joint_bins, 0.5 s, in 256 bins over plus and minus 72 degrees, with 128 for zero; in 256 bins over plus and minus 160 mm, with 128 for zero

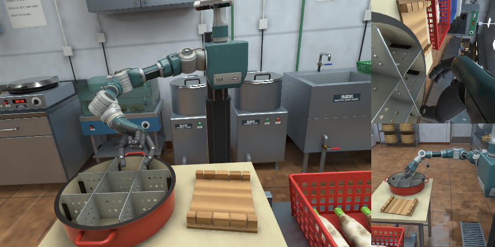R joints 57 71 -57 81 124 -48 -117, 628 -362 151, 74 0 -68, 1 100 0, 53, tips 15 12 124, 24 80 125, 7 80 126, -10 40 64, -22 39 58. Torso joints 659. Camera 1217 -209 495, -93 0 -37, 4 100 -8

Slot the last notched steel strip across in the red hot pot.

129 145 132 154 126 130 145 140 128 128 128 128 128 128 128 128 128 128 128 130 128 128 128 128
